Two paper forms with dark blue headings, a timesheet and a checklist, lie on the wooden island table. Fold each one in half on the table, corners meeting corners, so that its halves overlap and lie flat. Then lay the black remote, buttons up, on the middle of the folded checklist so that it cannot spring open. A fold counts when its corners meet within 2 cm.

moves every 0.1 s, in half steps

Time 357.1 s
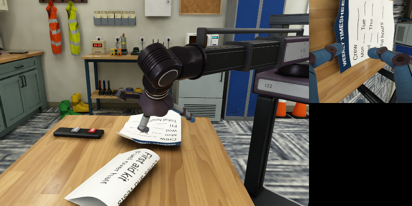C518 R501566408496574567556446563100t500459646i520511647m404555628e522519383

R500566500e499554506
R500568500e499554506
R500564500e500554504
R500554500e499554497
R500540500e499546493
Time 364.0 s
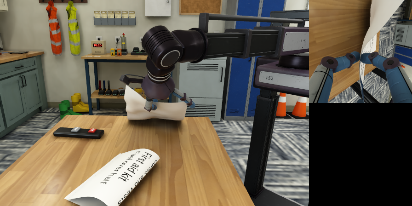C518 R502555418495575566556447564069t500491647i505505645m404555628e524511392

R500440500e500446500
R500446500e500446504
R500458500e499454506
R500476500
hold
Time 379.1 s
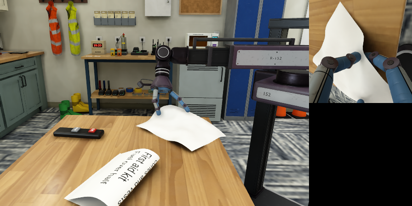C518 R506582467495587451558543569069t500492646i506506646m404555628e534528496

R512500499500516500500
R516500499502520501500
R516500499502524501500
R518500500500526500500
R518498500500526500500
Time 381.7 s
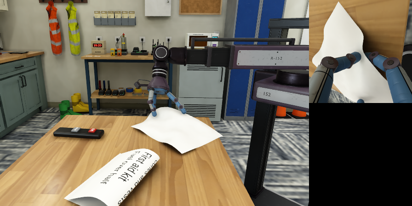C518 R501582464493587452560542568069t500492646i506506646m404555628e530528493

R453496491496460500500
R455496492496462500500
R461496493496468500500
R472496494496476500500
R484496496497486501500
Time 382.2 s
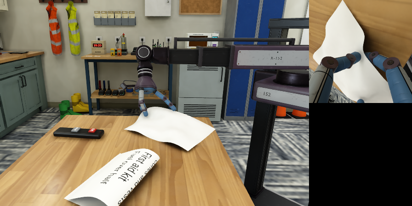C518 R492581462507586449540544580069t500492646i507506646m404555628e513528493

hold
hold
R500500500
hold
Rt500492499i507502500
hold
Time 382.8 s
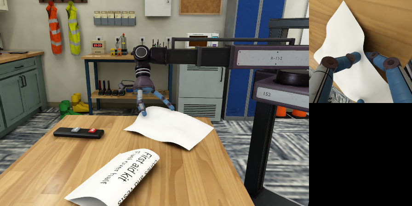C518 R491581462508586449538545581070t500491646i507506646m404555628e512528493

Rt500491500
Rt500487502i506503499
Rt500486502i506503499
Rt500486502i507504500
Rt500486501i509505501
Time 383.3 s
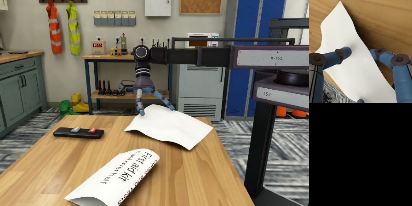C518 R491581462508586449538545581090t500472647i517510645m404555628e512528493

Rt500485500i509505501
Rt500486499i510505501
Rt500486499i510505501
Rt500488499i510506501
Ri508505500
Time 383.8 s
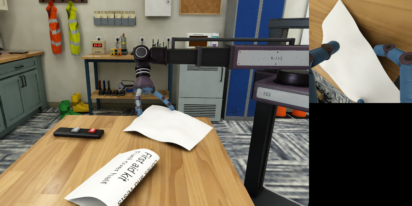C518 R491581462508586449538545581115t500450647i531518647m404555628e512528493

Ri505503500
hold
hold
R491498509t500501499
R483498516498498499500t500502499
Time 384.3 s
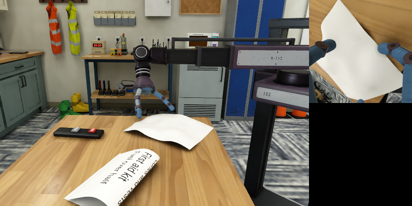C518 R491581462508586449538545581121t500447646i536521646m404555628e511528493

R474498523
R474498523t500502500
R483498516498500499500
hold
hold
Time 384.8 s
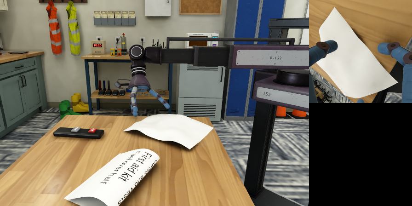C518 R487580466509585448537546581119t500449646i536521646m404555628e506528497

hold
R500498500
R500490500e500490500
R500474500e500474500
R500456500e499460502
R500440500e498448504
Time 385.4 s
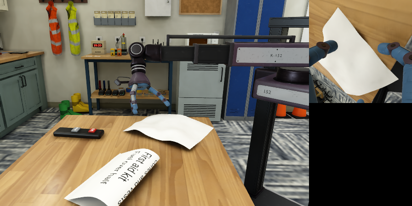C518 R487577466509585448537546581119t500449646i536521646m404555628e506525498

R500436500e498444504
R500440500e499446502
R500450500e500448496
R500468500e500466496
hold
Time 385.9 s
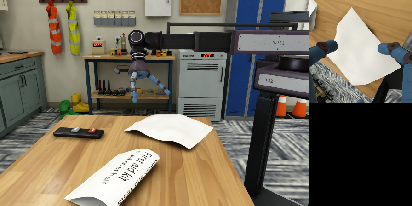C518 R487565466509585448537546581119t500449646i536521646m404555628e506513498

hold
hold
Rt500492501i513508500
Rt500495502
Rt500495501i513507500
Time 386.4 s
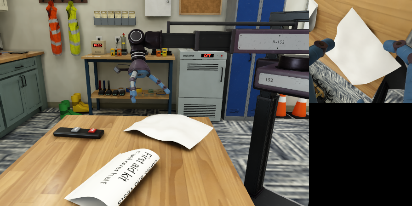C518 R487565466509585448537546581131t500444647i546527647m404555628e506513497

Rt500496501i508505500
Rt500495501i506503501
Rt500495501i505503501
Rt500494501i505502501
Rt500492500i505503500
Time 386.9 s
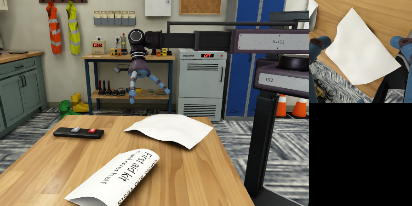C518 R487565466509585448537546581142t500436649i555532648m404555628e506513498

Rt500491500i505503500
Rt500490499i505503500
Rt500490499i504502500
Rt500490498i504502500
Rt500492498i504502500
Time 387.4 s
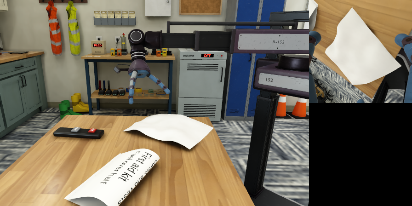C518 R487565466509585448537546581142t500420647i562536648m404555628e506513498

R501500498500498500500i504503500
R503502495501488507500i504503499
R504504488502474517500i504503499
R509508480502454530500i505502499
R511510474503438538500i504502499
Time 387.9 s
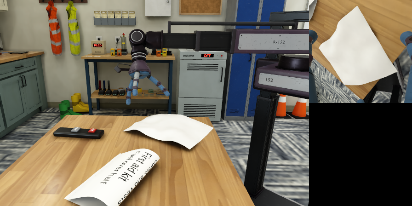C518 R488566464508586450516548586142t500417646i569540647m404555628e507513495

R513510471503428542500i504502499
R513510471504424543500
R514510469503424542500
R513510471504424540500
R513510471504422540500
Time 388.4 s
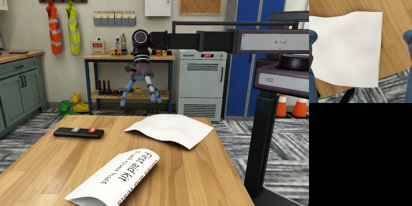C518 R491568458507590457452540578142t500417646i572541646m404555628e511513486

R513510471505422539500
R513508471505420537500
R514508469506420535500
R513508471506420535500
R513508471507420533500
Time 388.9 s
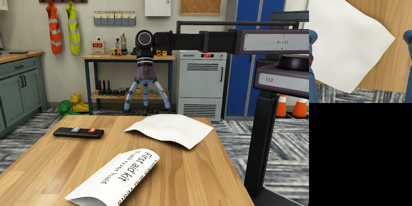C518 R493570451504594465408517534142t500417646i572541646m404555628e515513476

R513506471506420532500
R514506469506418531500
R514506469507418529500
R513506471508418527500
R513506471509418525500
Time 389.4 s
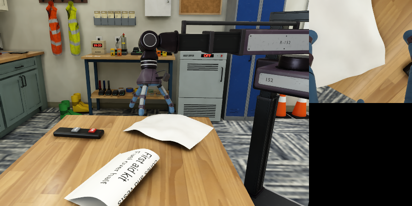C518 R496572445502596473404495473142t500417646i572541646m404555628e519513467

R513506471508416524500
R514504469508416523500
R513504471509416521500
R513504471509416521500
R513504471510416519500
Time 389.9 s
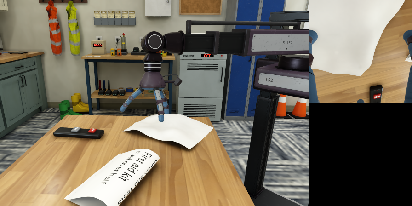C518 R499573439500598481442485420142t500417646i572541646m404555628e523513458

R514504469509414516500
R513502471510414515500
R512502468510414515500
R513502471510416515500
R514502469511414513500
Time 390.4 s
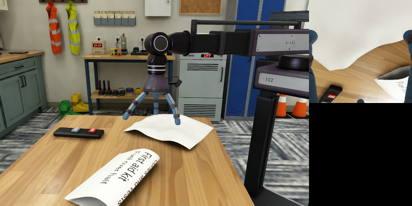C518 R502574432499599489505490401142t500417646i572541646m404555628e526513448

R512502473512416511500
R511502474510428507500
R508502481509446505500
R506502489505468503500
hold
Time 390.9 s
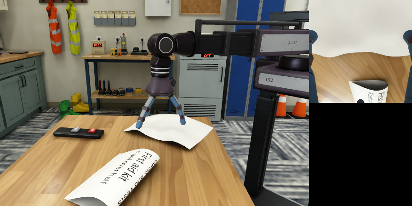C518 R504574428497600496548497412142t500417646i572541646m404555628e528513440

hold
R500500500
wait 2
R500510500e497510501
R500526500e497526501
R500546500e498542499
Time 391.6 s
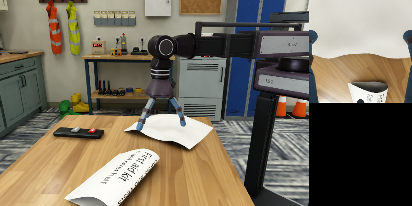C518 R504577428497600495548497412142t500417646i572541646m404555628e529514440

R500558500e498552499
R500560500e498554499
R500550500e498550499
R500534500e498534499
hold
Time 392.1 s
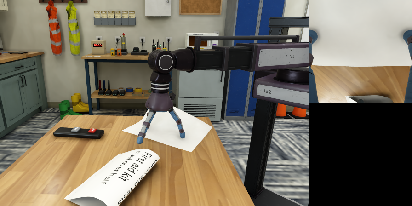C518 R504587428497600496548497412142t500416646i572542646m404555628e529525440

R500502500
hold
hold
hold
hold
Rt500491496i497498501
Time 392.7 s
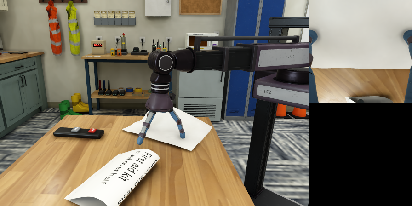C518 R504587428498600496548498412142t500416646i572542646m404555628e528526440

Rt500499500i498499500
Rt500497498
Rt500498499i496498501
Rt500498499i495497501
hold
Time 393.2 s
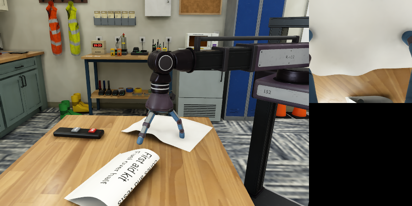C518 R504587428498600496548497412142t500411643i569540646m404555628e528526440

Rt500499500i495497501
hold
Rt500499499
Rt500499499
hold
Rt500501500
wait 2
Rt500501501
Rt500501501
hold
Rt500499500
hold
Rt500499499
Rt500499499
hold
Rt500501500
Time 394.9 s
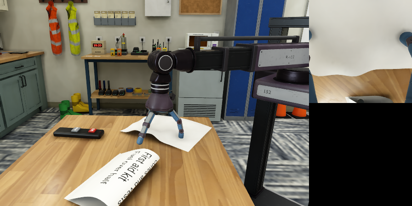C518 R504587428498600495548497412142t500410643i567539646m404555628e528526440

Rt500492495
Rt500506503
Rt500501501
hold
hold
Rt500498499
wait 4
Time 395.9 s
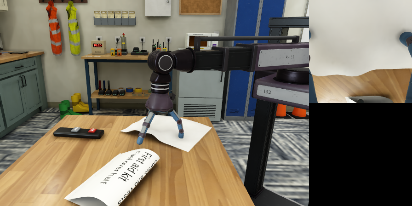C518 R504587428498600495548497412142t500409642i567539646m404555628e528526440

Rt500514504m529483518
hold
hold
Rm512493505
hold
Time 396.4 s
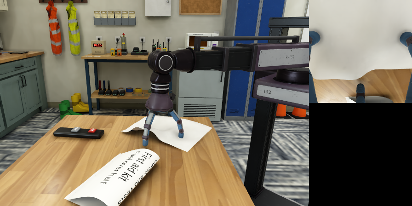C518 R504587428497600496548498412140t500421646i567539646m433539646e528526440

Rt500503501
Rt500504501
Rt500504502i494496502m505497501
Rt500512504i482489504m516490503
Rt500520505i472483504m526485503
Rt500518503i476485503m519489501
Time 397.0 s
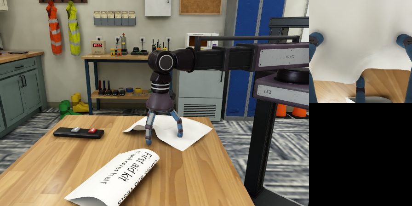C518 R504587428498600497548498412115t500427648i560536647m453527650e528526440

Rt500513502i483489502m507496500
Rt500510500i489492501m497502499
Rt500510499i490493500m495503498
Rt500508499i491494500m495503498
Rt500507500i492494500m497502498
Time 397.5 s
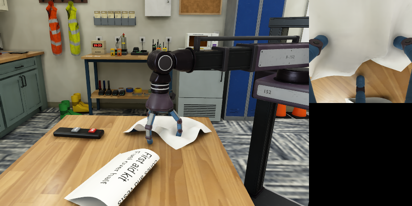C518 R504587428499600497548498412109t500433646i556534646m453527648e528526440

Rt500507500i492494500
hold
Rm499501500
hold
hold
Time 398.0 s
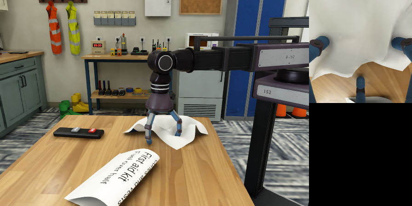C518 R504587428498600496548498412107t500435646i554533646m452528647e528526440

Rt500504501i495496501m499500500
hold
R496490498e501490503
R496474498e501474503
R498456499t500502500e501458503
R502446501i502501501m496503500e501448503
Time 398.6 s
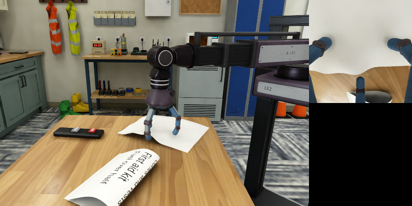C518 R504582428497600496548497412101t500439647i550529646m451528647e528522440

R502446501t500494500i508504500m491505500e502448501
R500460500t500489500i512507500m487508500e500458500
R500478500t500489500i512507500m488507500e500478500
Rt500492500
hold
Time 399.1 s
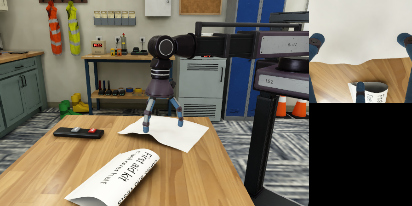C518 R504576428497600495548497412132t500426647i564537647m436537647e529514440

hold
hold
hold
Rm495503499
Rm487508494
Rm487508494
